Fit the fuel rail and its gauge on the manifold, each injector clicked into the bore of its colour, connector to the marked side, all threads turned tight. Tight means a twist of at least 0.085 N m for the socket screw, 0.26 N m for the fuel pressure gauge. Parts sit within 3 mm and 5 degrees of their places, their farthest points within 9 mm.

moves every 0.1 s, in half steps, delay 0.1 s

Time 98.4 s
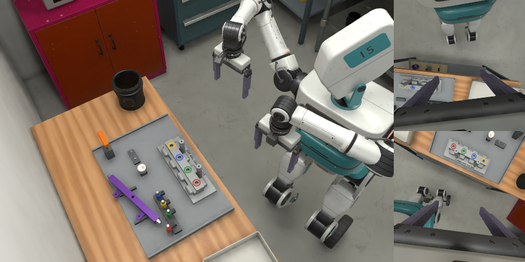C555 R522785500500600500428500569128e549740566 L555794426500600500572500431128e620739391

hold
B500500498
B500500492
B500500483
B500500474
B500500466
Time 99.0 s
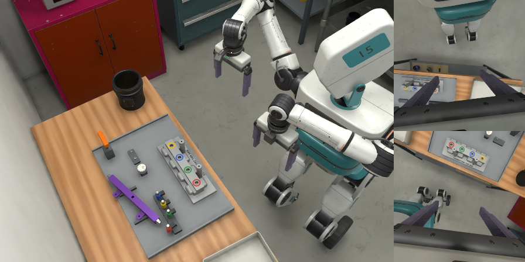C555 R523785504500600500431500572128e552740568 L553794428500600500569500428128e618739391

R501500502 B500500459
L499500503 B500500452
B500500446
B500500440
B500500434
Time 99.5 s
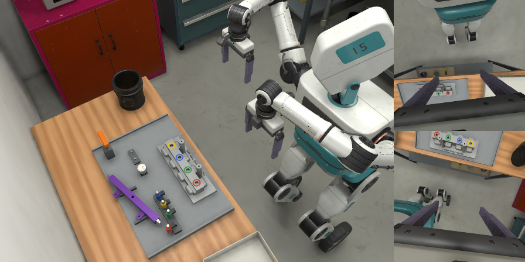C555 R529785523500600500444500583128e567740580 L545794443500600500555500417128e603740394

R501500502 B500500429
B500500425
B500500423
B500500421
B500500419
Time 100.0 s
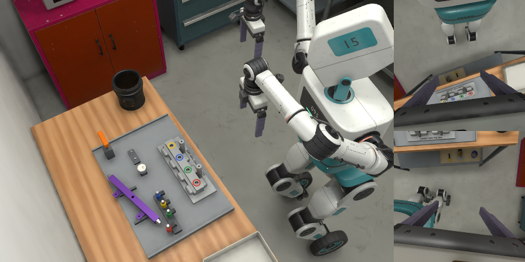C555 R543785547500600500467500594128e597741594 L538794466500600500533500406128e580739405

B500500418
B500500419
B500500421
B500500423
B500500426
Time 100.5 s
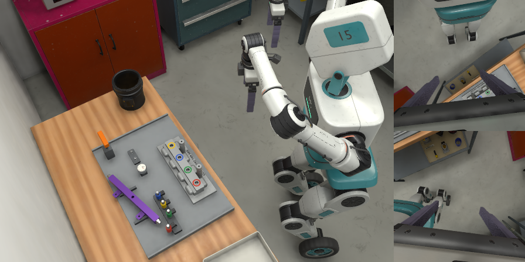C555 R570785573500600500501500600128e634741599 L539794498500600500499500400128e560739424

B500500430
B500500435
B500500441
B500500447
B500500453
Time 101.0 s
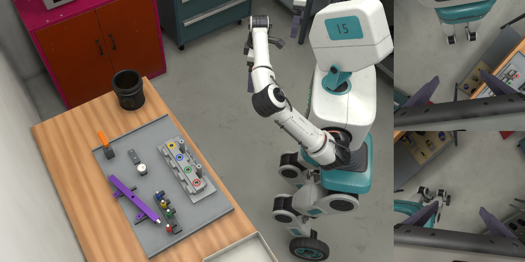C555 R595785585500600500526500597128e664741594 L546794520500600500474500403128e547739444

B500500460
R498500501 B500500468
B500500476
R497500499 L497500499 B500500484
B500500492
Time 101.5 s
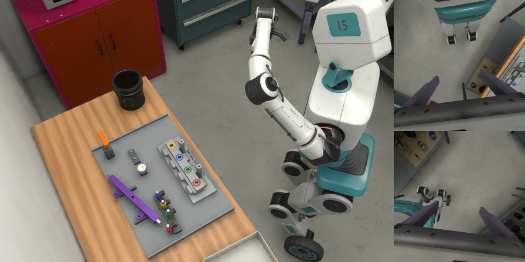C555 R609785589500600500538500593128e680741588 L552794531500600500462500408128e543739457

L499500498 B503500498
B511500501
B522500501
B532500500
B541500499
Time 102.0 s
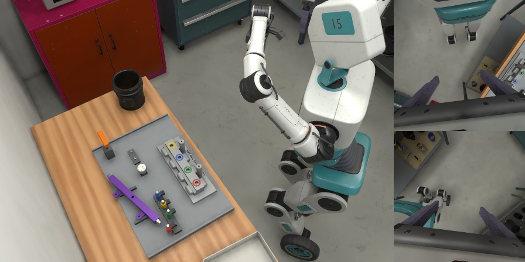C555 R603785591500600500539500592128e677740589 L546793533500600500461500408128e538739459

B549500499
B556500500
B561500500
B564500500
B565500499
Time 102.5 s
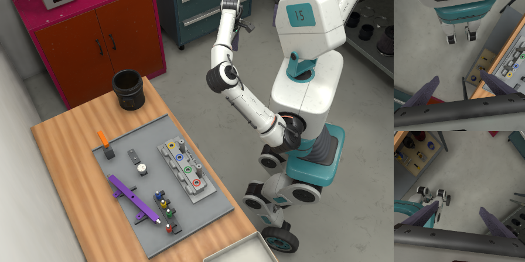C555 R576785603500600500539500592128e651740600 L519794545500600500461500408128e513739470

B566500499
B565500500
B562500500
B558500500
B552500500
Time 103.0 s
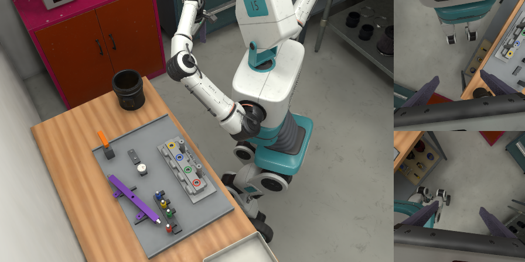C555 R543785617500600500539500592128e618740613 L486794559500600500461500408128e479739484

B544500500
B536500500
B527500500
B517500500
B507500500
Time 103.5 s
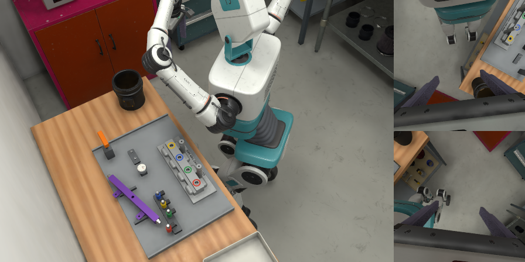C555 R524785625500600500539500592128e597740622 L466794567500600500461500408128e458740493

B501500504
B499500513
B500500524
R497500499 B501500535
R497500499 L497500499 B501500544
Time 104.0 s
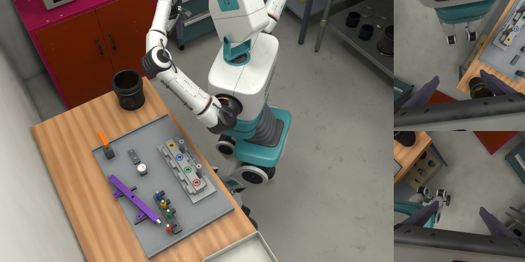C555 R518785624500600500534500594128e591740625 L464794563500600500466500406128e458739491

L499500498 B500500552
B500500559
R499500498 B500500566
L499500498 B500500571
B500500575
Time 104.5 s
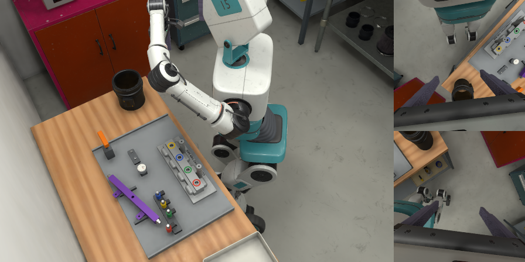C555 R494785615500600500512500599128e567740632 L455794544500600500488500401128e465740473

B500500577
B500500578
B500500578
B500500576
B500500573
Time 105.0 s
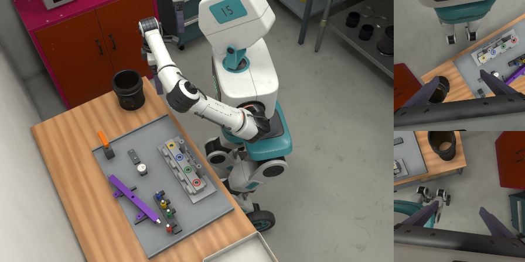C555 R468785596500600500483500598128e532740634 L451794516500600500517500402128e481740451

B500500568
B500500562
B500500556
B500500548
B500500538
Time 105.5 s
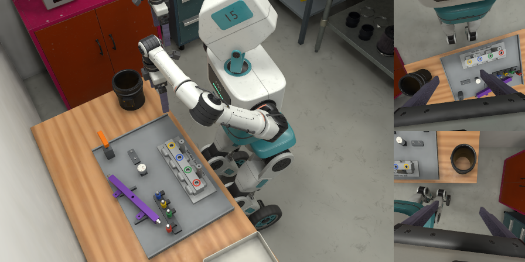C555 R451785575500600500459500591128e503740627 L454794494500600500541500409128e500740437

L499500503 B500500528
R501500502 B500500519
B500500509
R499500503
hold
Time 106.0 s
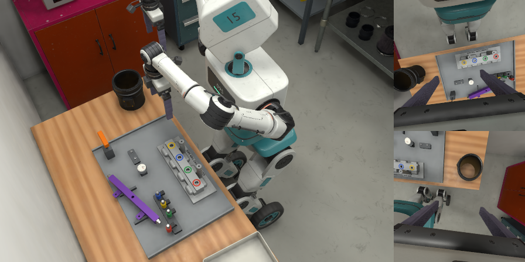C555 R447785568500600500452500588128e493740623 L456794487500600500548500412128e507740434

hold
hold
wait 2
R498502501496500500500
R494502501491502500500
R489504504489504501500
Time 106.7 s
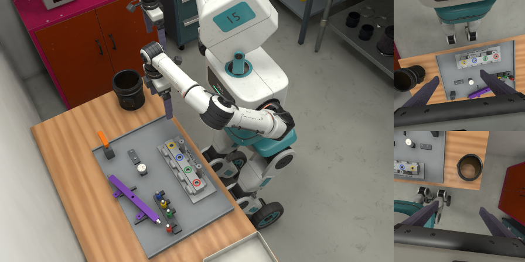C555 R446785568500600498452502588128e493741624 L456794487500600500548500412128e507740434

R486506503485504502500
R483508503480502502500e500536525
R480508502476502502500
R476510497474502503500
R471514493471502502500
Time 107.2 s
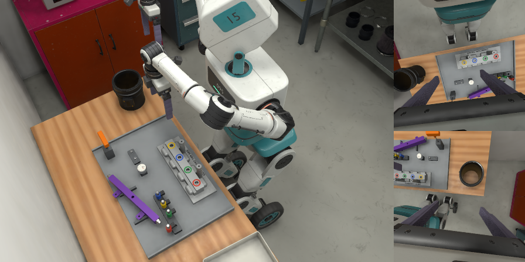C555 R442787569498598479455518587128e492751630 L456794487500600500548500412128e507739434

R468516488470500500500
R468514479469498501500e472568520
R465514469469496501500e462572514
R463514459469492501500e453570506
R464510447471490502500e443568497
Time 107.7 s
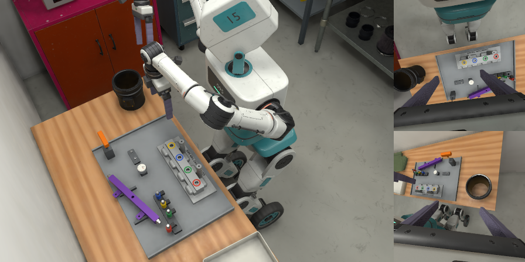C555 R433791563498587451453542577128e485769636 L456794487500600500548500412128e507740434

R465506437474488503500e436562488
R469504428476484502500e431552479
R475506427482482501500e432542472
R481510433493484499500e429532462
R487518443505486497500e429518455 Le500500500
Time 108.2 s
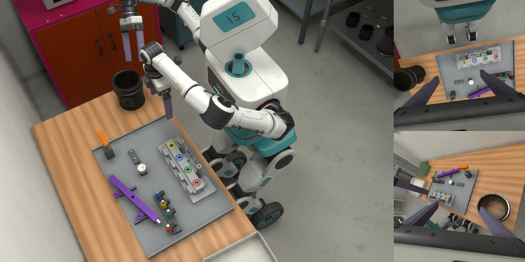C555 R424793545506575434443556559128e467785632 L456794487500600500548500412128e507740434

R492524452515486494500e435502449
R492524456523486496500e434488443
R493522463527488499500e441476443
R493516472529490502500e452470447
R491510480531492506500e459460447
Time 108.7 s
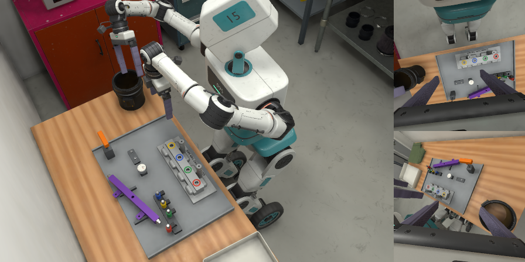C555 R422799533516585450437548561128e449785618 L456793487500600500548500412128e507739434

R490504485532494508500e467454449
R488500491533498509500e477448455
R487496498532500512500e483452457
R487492505529502511500e489456463
R487488510526504510500e494458469
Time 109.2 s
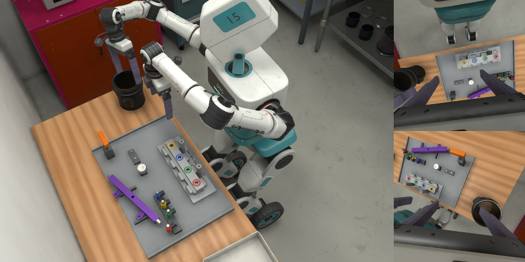C555 R419799530510597479432522570128e440772604 L456794487500600500548500412128e507740434

R488488511524504510500e499460473
R488488511519506510500e500468479
R491488509517506509500e500476484
R496492509512504505500e500484488
R497496506506502503500e502490495
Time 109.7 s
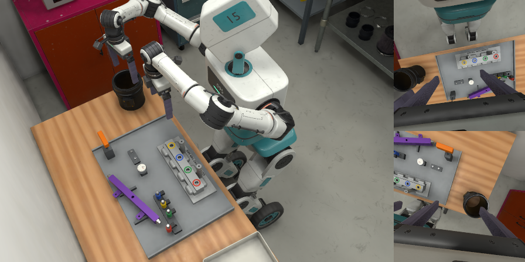C555 R416796533501600498434502575128e440762597 L456794487500600500548500412128e507739434

hold
hold
hold
R497506486499498498460e501492493 L499508487500500500460
R492514470500498500460e499484482 L500516470500500500460
R486524446500496500460e490484462 L499528448500500500460
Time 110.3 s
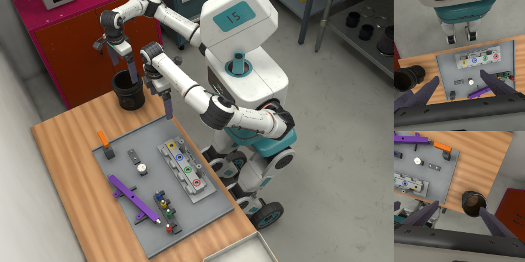C555 R415796533500600500434500575128e440760596 L456794486500600500548500412128e507740433

R483532427500496500500e481494444 L500536429500498500500
R478538416500496500460e477500435 L500544418500498500460
R477540412498494501460 L498546414500498500460
R477540412498494501460 L498546414500498500460
R477540414498496501465 L498546414500498500475
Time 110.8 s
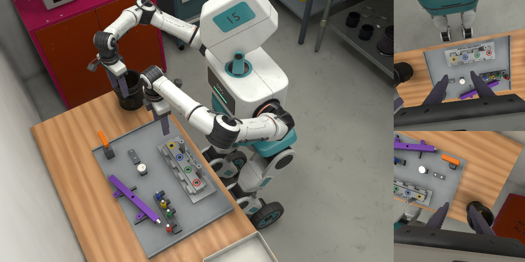C555 R410805513501600500431500573054e435759581 L455804467500600500549500413059e512746418

R478538416498496501500 L500546413
R480534422499494503500 L500546413e528524455
R486526442 L498546414
R490518462498498501500 L499544416499498498500
R493508483 L499544416
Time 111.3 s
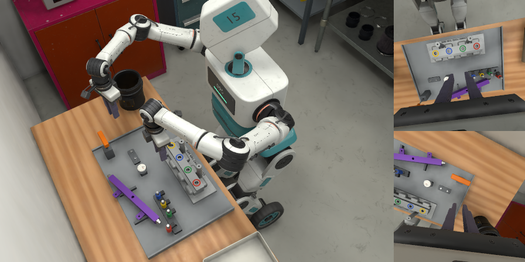C555 R405815492500600501428500570019e432761560 L455817443500600501549501413034e519754404

L498546414498498501500
R500498500 L498548414
L500550418
L500562434500498500500e514526481
L499568453e508524486
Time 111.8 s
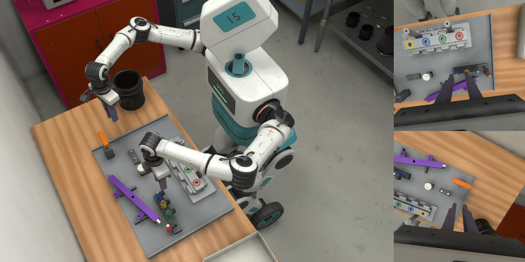C555 R404816490500600500428500569019e432762558 L455831420500600500551500414034e525763394

L500556475e501524490
L500538491
L499518498
hold
hold
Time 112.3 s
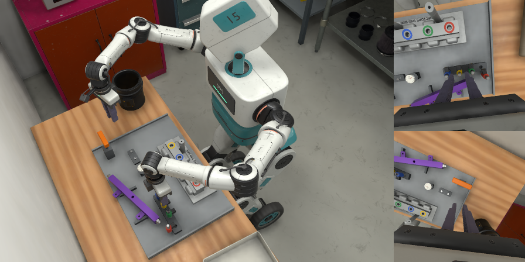C555 R404816490500600500428500569019e432762559 L454843413500600500551500414034e526769392

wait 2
L500514500
L500530500
L500544500
L500548500
L500544500
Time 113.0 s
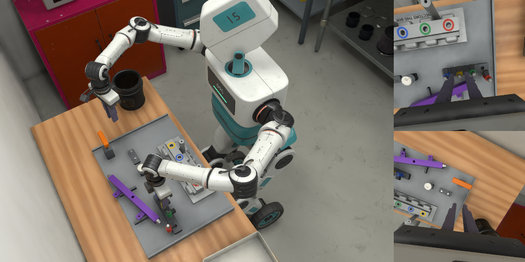C555 R404816490500600500428500569019e432762559 L454849413500600500551500414034e526771391

L500536500
L500520500
hold
hold
L500500500500500500476
hold
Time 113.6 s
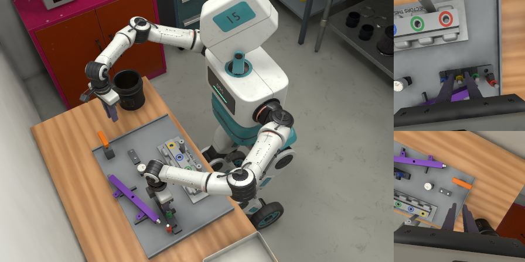C555 R404816490500600500428500569019e432762559 L454857413500600500551500414034e525775391

hold
hold
hold
hold
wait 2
L500484500
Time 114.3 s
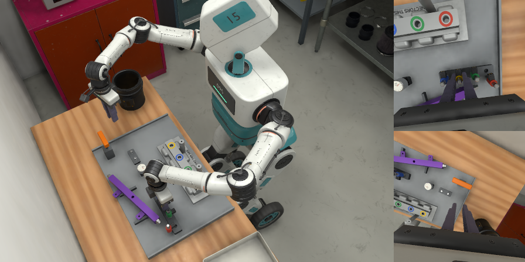C555 R404816490500600500428500569019e432762559 L454857413500600500551500414019e525775391

L500466500
L500440500
L499422503
L502422524e500462512
L503438551e492460518
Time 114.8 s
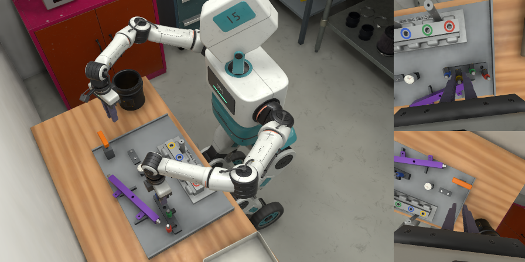C555 R404816490500600500428500569019e432762559 L454843414499600500551501414019e526770391

L505466575
L508490592
L506502597
L507502599
L507502599
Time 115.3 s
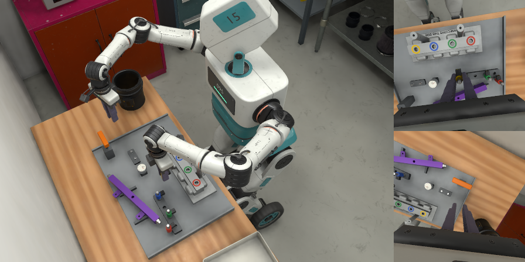C555 R404816490500600500428500569019e432762558 L456837437500600500551500414019e521763397

L507502599e462480539
L507502599e460482543
L506502597e457488547
L507502599
L507502595
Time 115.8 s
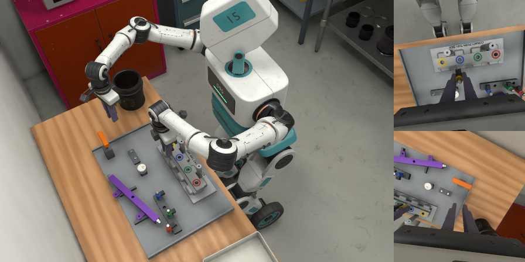C555 R404816490500600500428500569019e432762558 L458837464500600500551500414019e510759408

L504512578
L503524555
L501530531
L500528512
L501518502
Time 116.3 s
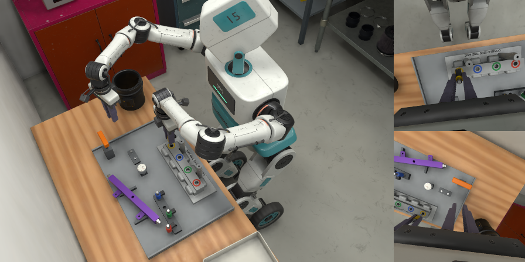C555 R404816490500600500428500569019e432762558 L459842480500600500551500414019e501760419

hold
hold
hold
L500506500
L500516500
L500522500
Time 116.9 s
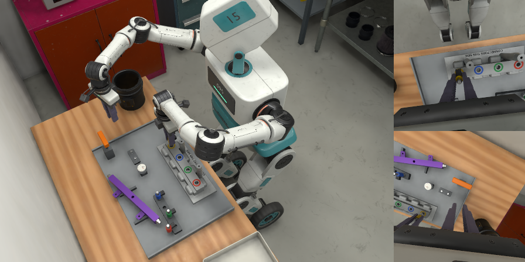C555 R404816490500600500428500569019e432762559 L459845480500600500551500414019e501761419

L500522500
L500524500
L500524500
L500532500
L500538500e494510506
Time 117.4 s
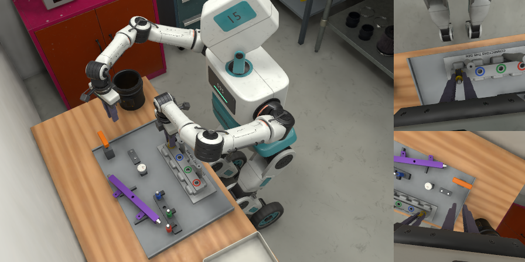C555 R404815490500600500428500569019e432762559 L459848480500600500551500414019e500763419

L500540500
hold
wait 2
L500526500
L500516500
L500506500
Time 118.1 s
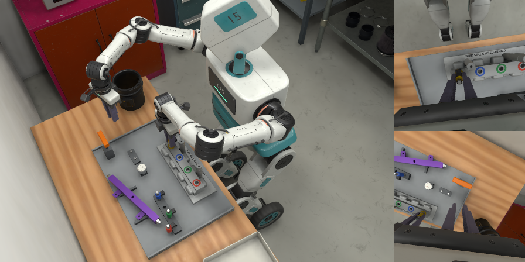C555 R404816490500600500428500569019e432762559 L459848480499600500552500414019e500762420

L500498500
L500496500
hold
hold
L500496500501500497515
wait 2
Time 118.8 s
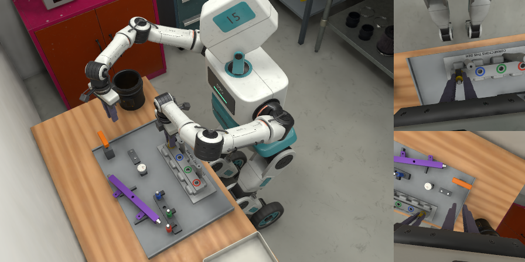C555 R404816490500600500428500569019e432762558 L459848480499600500552500414019e500762419

hold
hold
L500502500500500500500
hold
hold
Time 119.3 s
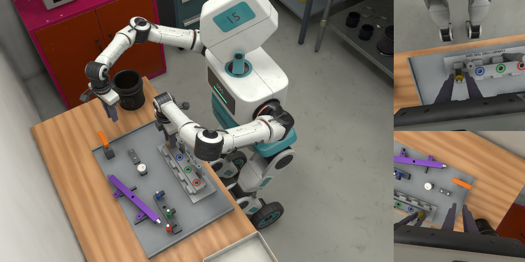C555 R404816490500600500428500569019e432762558 L459848480500600500552500414034e500762419

L500484500
L501464497
L499442489
L495430475
L490454444
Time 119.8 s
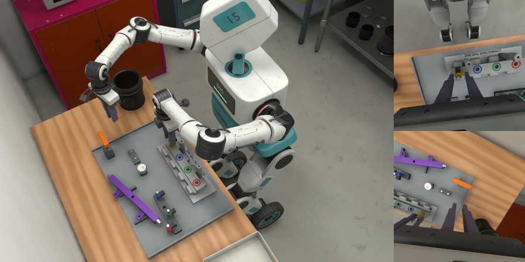C555 R404816490500600500428500569019e432762558 L459840479500600500551500414034e502759419

L486486414
L483504400e536510450
L482506398e535510456
L480506399
L480506399
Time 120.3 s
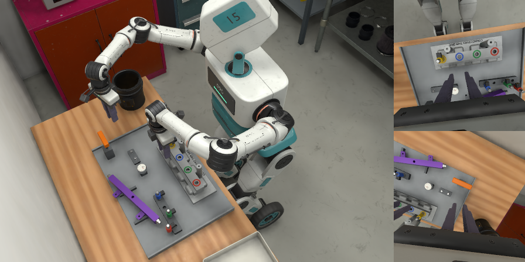C555 R404816490500600500428500569019e432762559 L455835457500600501552501414034e511759407

L482506398
L483506400
L484516406
L485528419
L491534450
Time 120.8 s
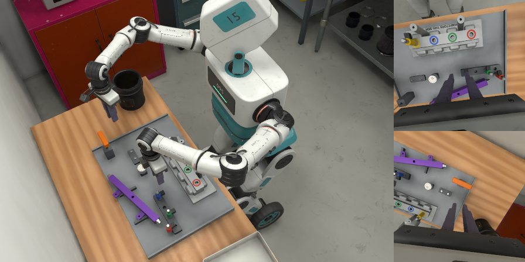C555 R404816490500600500428500569019e432762559 L450837429500600501552501414034e518765398

L496532480e501508497
L498518497
L498506501
hold
hold
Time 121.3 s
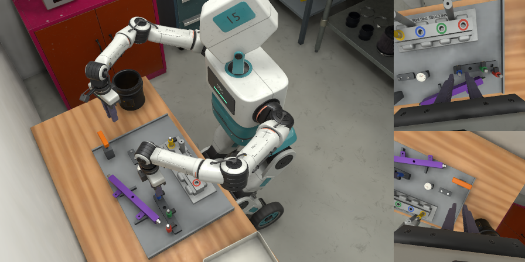C555 R404816490500600500428500569019e432762558 L449843422500600500552500414034e519768397

L501514502
L501530502
L500542500
L500548500
L500544500
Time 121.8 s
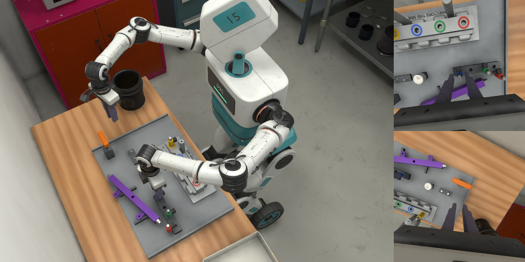C555 R404816490500600500428500569019e432762558 L449849423500600500552500414034e518771396

L500536500
L500520500
hold
hold
L500498500500500500475
hold
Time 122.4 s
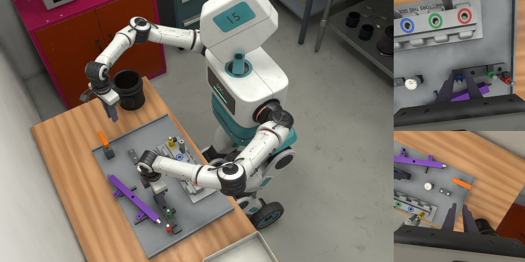C555 R404816490500600500428500569019e432762558 L449857423500600500552500414034e518774396

hold
hold
hold
hold
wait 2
L500486500
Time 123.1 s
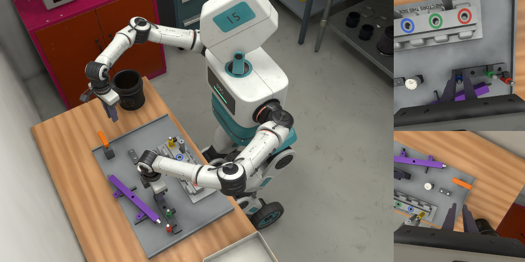C555 R404816490500600500428500569019e432762558 L449857423500600500552500414019e518774396

L500466500
L500440500
L502422503
L511424524e507460508
L523442549e506460510
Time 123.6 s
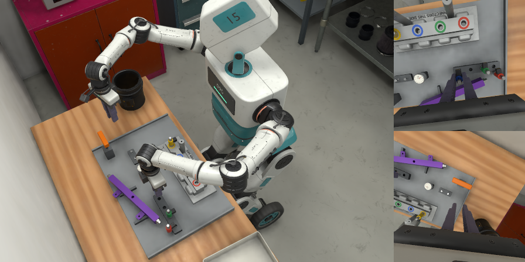C555 R404816490500600500428500569019e432762558 L449847423500600500552500414019e519769396

L533468571
L539492586
L541502590
L542502591
L542502591
